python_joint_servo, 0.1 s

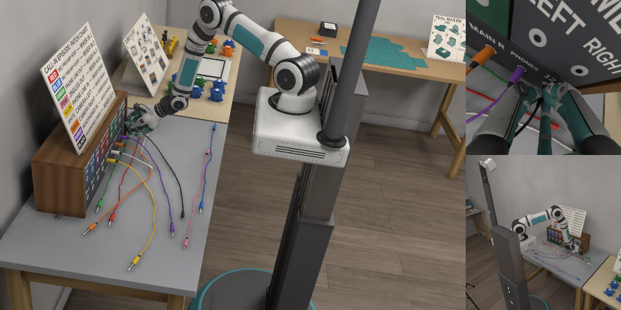R joints 34 68 98 -43 -38 121, 642 -264 67, 75 0 -66, -21 -95 -24, 4, tips 0 -9 143, 8 -3 143, 5 7 142, -3 13 146, -10 -8 145. Torso joints 908. Camera 221 1493 1169, 0 -84 -55, -99 -8 13
arm.servo_j([0.589, 1.194, 1.713, -0.746, -0.659, 2.103])
arm.gripper.move(0.004)
arm.move_thumb(0.000, -0.009, 0.143)
arm.move_index(0.008, -0.003, 0.143)
arm.move_middle(0.005, 0.007, 0.142)
arm.move_ring(-0.003, 0.013, 0.146)
arm.move_little(-0.010, -0.008, 0.145)
torso.move(0.908)

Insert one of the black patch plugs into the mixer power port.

arm.servo_j([0.581, 1.201, 1.690, -0.749, -0.653, 2.115])
arm.gripper.move(0.012)
arm.move_thumb(0.000, 0.007, 0.132)
arm.move_index(-0.016, 0.006, 0.123)
arm.move_middle(-0.008, -0.011, 0.124)
arm.move_ring(0.012, -0.016, 0.121)
arm.move_little(0.017, 0.006, 0.122)
